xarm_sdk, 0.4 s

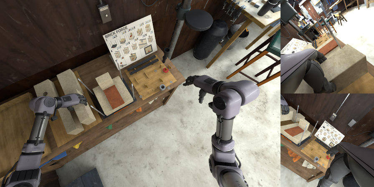R 450 -270 362, 0 0 -100, 86 50 0, 96, tips 15 -12 123, 26 104 125, 5 107 125, -16 106 122, -40 102 103. L 430 392 164, 0 0 -100, -53 85 0, 58, tips 15 -10 124, 24 -83 125, 5 -83 125, -14 -83 122, -36 -83 109. Base. Head 0 68. Camera 216 0 934, 37 0 -93, 0 -100 0
right.set_servo_cartesian([449.7, -269.8, 361.5, 179.8, -0.2, 120.3])
right.set_gripper_position(850)
right.move_thumb(15.2, -12.0, 122.7)
right.move_index(25.8, 104.1, 124.9)
right.move_middle(5.0, 106.6, 125.3)
right.move_ring(-16.1, 105.9, 121.8)
right.move_little(-39.7, 102.0, 103.2)
left.set_servo_cartesian([430.3, 392.5, 163.6, 179.8, -0.1, -147.8])
left.set_gripper_position(513)
left.move_thumb(15.0, -9.9, 124.4)
left.move_index(23.7, -82.7, 125.4)
left.move_middle(5.0, -83.1, 125.3)
left.move_ring(-14.0, -83.2, 121.8)
left.move_little(-35.6, -82.8, 109.4)
base.move(0.0, 0.0, 0.0)
head.move(-0.1, 68.5)

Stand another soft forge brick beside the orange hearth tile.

right.set_servo_cartesian([450.1, -269.8, 361.4, 179.8, -0.1, 120.3])
right.set_gripper_position(848)
right.move_thumb(15.1, -11.9, 122.8)
right.move_index(25.8, 106.3, 123.8)
right.move_middle(5.0, 107.0, 125.2)
right.move_ring(-15.8, 105.9, 121.8)
right.move_little(-39.0, 101.3, 104.1)
left.set_servo_cartesian([430.8, 392.6, 270.7, 180.1, 0.1, -147.9])
left.set_gripper_position(381)
left.move_thumb(17.8, -49.3, 115.1)
left.move_index(21.8, -61.4, 122.2)
left.move_middle(5.0, -72.0, 123.2)
left.move_ring(-14.1, -79.1, 120.8)
left.move_little(-35.5, -81.6, 109.4)
base.move(0.1, -0.1, 0.0)
